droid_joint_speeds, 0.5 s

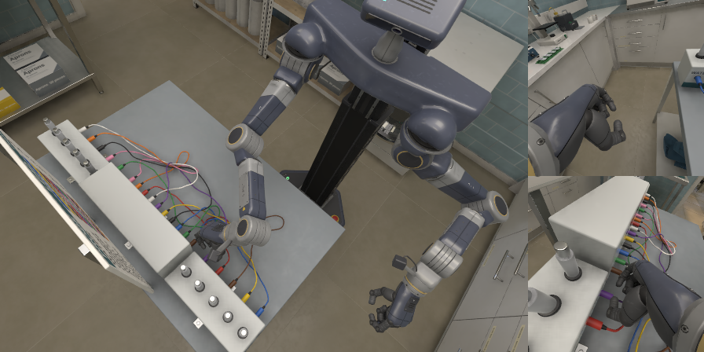R joints -12 68 -52 45 13 -105 136, 637 -31 71, 35 13 -93, 2 -99 -13, 11, tips 17 28 107, 18 65 108, 7 44 74, -10 40 66, -21 39 59. L joints 102 68 -83 113 61 -62 52, 442 404 129, 24 -35 -91, -82 -57 0, 10, tips 17 -29 106, 18 -65 108, 7 -44 74, -10 -41 66, -21 -39 60. Torso joints 577. Base. Camera 742 178 982, -40 -26 -88, -68 72 10

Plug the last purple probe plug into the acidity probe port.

[0.40, 0.10, -0.61, 0.81, 0.52, -0.34, 0.24, 0.88, 0.000, 0.000, 0.000, 0.000, 0.000, 0.000, 0.000, 0.000, 0.000, 0.000, 0.000, 0.000, 0.000, 0.000, 0.000, 0.00, 0.00, 0.00, 0.00, 0.00, 0.00, 0.00, 0.89, 0.000, 0.000, 0.000, 0.000, 0.000, 0.000, 0.000, 0.000, 0.000, 0.000, 0.000, 0.000, 0.000, 0.000, 0.000, 0.000, 0.000, 0.000, 0.000]
